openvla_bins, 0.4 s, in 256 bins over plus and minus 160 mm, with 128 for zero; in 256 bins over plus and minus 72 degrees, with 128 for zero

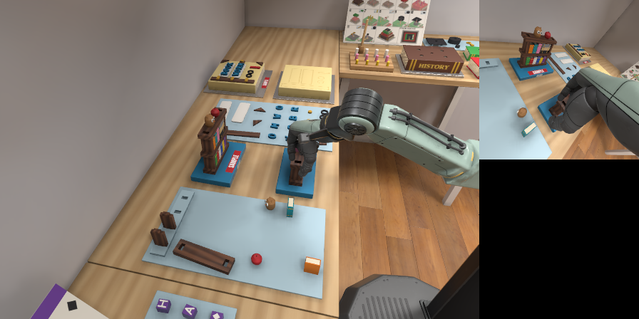R 151 9 803, -8 76 65, -28 -64 72, 27, tips 19 25 148, 19 88 150, 8 52 89, -13 49 80. Camera 690, -3 -75 -66

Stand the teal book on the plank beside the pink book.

121 178 131 129 154 157 59 128 128 128 128 128 128 128 128 128 128 128 128
